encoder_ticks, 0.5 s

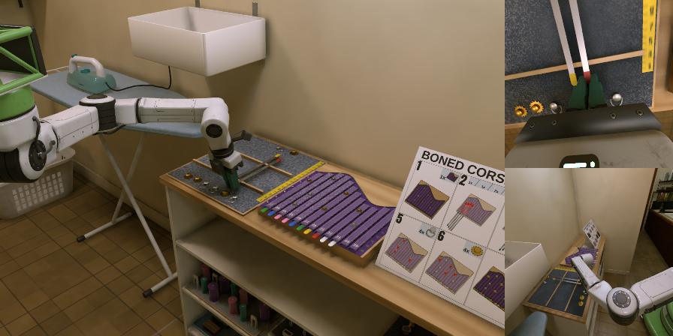R joints -18 81 91 86 -71 -79 132, 835 -259 27, 22 -8 -97, -37 -93 0, 10. Torso joints 328. Base. Camera -269 -798 752, 81 34 -48, 38 -93 -3
1847,2974,3086,3029,1238,1148,3544,10,328,0,0,2048

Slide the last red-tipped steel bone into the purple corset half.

1845,3007,3051,3040,1207,1110,3546,0,328,0,0,2048
